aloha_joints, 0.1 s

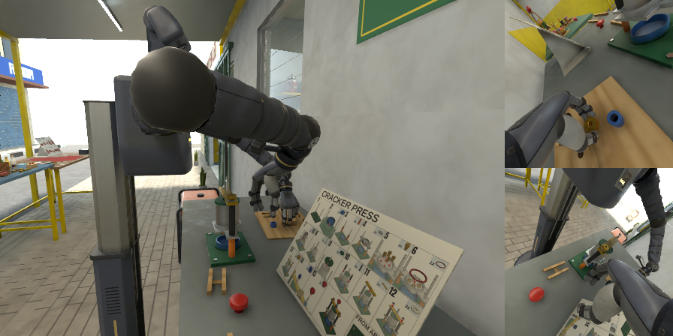R joints 104 82 -114 125 -58 70 100, 319 -266 251, 0 0 -100, -39 92 0, 43, tips 14 18 124, 24 76 126, 6 76 125, -10 40 66, -21 39 60. L joints 73 37 -112 72 133 -42 -86, 522 164 33, 0 0 -100, 5 100 0, 24, tips 15 -27 124, 25 -66 125, 6 -66 125, -10 -40 62, -21 -39 56. Torso joints 841. Base. Camera 162 -871 466, 20 97 -17, 98 -20 1
[1.275, 0.651, -1.952, 1.249, 2.322, -0.739, -1.508, 0.25, 0.015, -0.027, 0.124, 0.025, -0.066, 0.125, 0.006, -0.066, 0.125, -0.010, -0.040, 0.062, -0.021, -0.039, 0.056, 1.820, 1.431, -1.995, 2.179, -1.004, 1.229, 1.752, 0.44, 0.014, 0.018, 0.124, 0.024, 0.076, 0.126, 0.006, 0.076, 0.125, -0.010, 0.040, 0.066, -0.021, 0.039, 0.060, 0.841, 0.000, 0.000, 0.000]

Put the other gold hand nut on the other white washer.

[1.298, 0.664, -1.953, 1.276, 2.312, -0.745, -1.482, 0.10, 0.017, -0.044, 0.119, 0.022, -0.055, 0.123, 0.006, -0.057, 0.122, -0.010, -0.040, 0.059, -0.020, -0.039, 0.054, 1.820, 1.431, -1.995, 2.179, -1.004, 1.229, 1.752, 0.45, 0.015, 0.018, 0.124, 0.024, 0.076, 0.126, 0.007, 0.076, 0.125, -0.010, 0.040, 0.066, -0.021, 0.039, 0.059, 0.841, 0.000, 0.000, 0.000]
